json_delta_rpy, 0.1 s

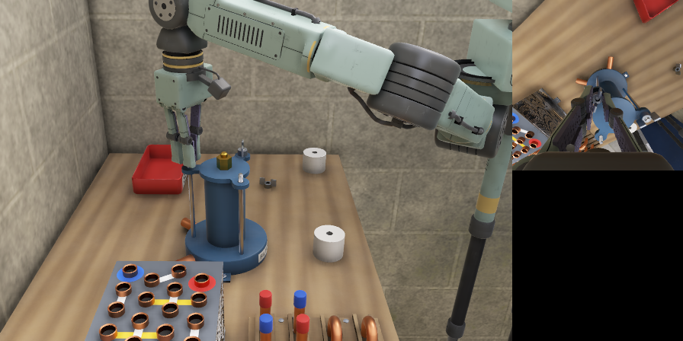R 734 137 196, 0 0 -100, -51 -86 0, 15. Base. Camera 563 933 568, 6 -89 -45, -100 -7 0

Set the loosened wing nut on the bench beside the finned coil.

{"arm": {"position": {"x": 0.0, "y": 0.1, "z": 5.0}, "grip": 0.00}}
